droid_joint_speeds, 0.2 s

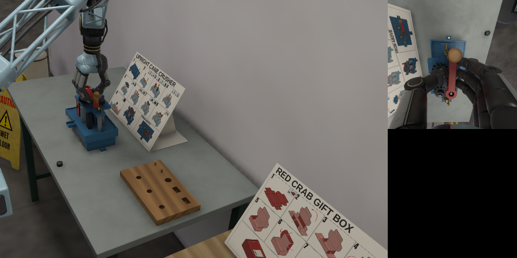R joints -15 54 43 90 -40 54 -108, 594 500 222, -4 0 -100, -100 1 4, 12, tips 0 -19 174, 30 17 177, 0 17 177, -30 16 177. Torso joints 595. Base. Camera 86 -879 973, 51 69 -52, 83 -54 10

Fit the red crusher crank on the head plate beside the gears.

[0.00, 0.00, 0.00, -0.01, 0.00, 0.00, 0.00, 1.00, 0.000, -0.043, 0.024, 0.000, 0.023, 0.010, 0.000, 0.020, 0.007, 0.000, 0.019, 0.010, 0.000, 0.000, 0.000, 0.00]
